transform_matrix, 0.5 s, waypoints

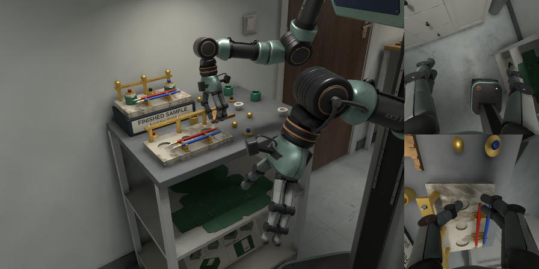R 403 -308 83, -6 13 -99, -46 88 15, 32, tips 0 -25 146, 12 24 147, -12 24 147. L 431 241 142, 42 0 -91, 0 -100 0, 126, tips 0 75 145, 12 -74 147, -12 -74 147. Base. Camera 584 670 534, -12 -88 -46, -98 16 -6
right matrix: -0.888 -0.456 -0.065 0.403 -0.460 0.878 0.130 -0.308 -0.003 0.146 -0.989 0.083; gripper: 0.032; thumb: 0.000 -0.025 0.146; index: 0.012 0.024 0.147; middle: -0.012 0.024 0.147
left matrix: 0.908 -0.001 0.420 0.431 0.000 -1.000 -0.003 0.241 0.420 0.003 -0.908 0.142; gripper: 0.126; thumb: 0.000 0.075 0.145; index: 0.012 -0.074 0.147; middle: -0.012 -0.074 0.147
base: 0.000 0.000 0.000

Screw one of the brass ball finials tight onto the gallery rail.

right matrix: -0.852 -0.524 0.000 0.318 -0.524 0.852 0.000 -0.367 0.000 0.000 -1.000 0.052; middle: -0.012 0.023 0.146
left matrix: 0.908 -0.001 0.420 0.431 0.000 -1.000 -0.003 0.240 0.420 0.003 -0.908 0.142
